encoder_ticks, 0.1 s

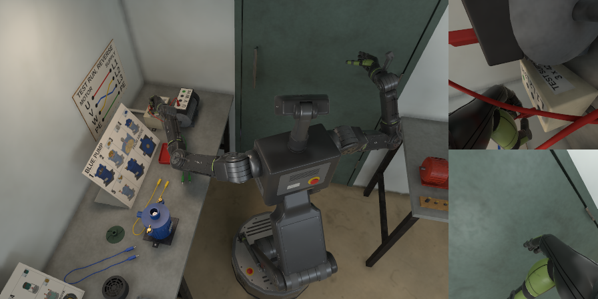R joints 10 61 56 132 66 -91 111, 380 -435 1264, 85 50 -17, 47 -86 -19, 96, tips 15 -12 123, 21 106 124, 4 106 125, -13 107 122, -28 104 102. L joints 51 39 -34 58 14 -37 -31, 710 507 923, 41 76 -50, -88 48 0, 2, tips 18 -34 108, 18 -58 109, 6 -44 74, -10 -40 66, -21 -39 60. Torso joints 406. Base. Camera -636 445 2220, 59 -15 -80, -29 -96 -3
2165,2742,2680,3546,2803,1017,3314,96,15,-12,123,21,106,124,4,106,125,-13,107,122,-28,104,102,2629,2494,1660,2709,2211,1632,1695,2,18,-34,108,18,-58,109,6,-44,74,-10,-40,66,-21,-39,60,406,0,0,2048

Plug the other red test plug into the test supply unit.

2165,2741,2680,3546,2804,1016,3314,96,15,-12,123,21,106,124,4,106,125,-13,107,122,-28,104,102,2633,2493,1660,2707,2214,1630,1693,0,19,-44,101,20,-47,102,6,-44,71,-10,-40,63,-21,-39,58,406,0,0,2048
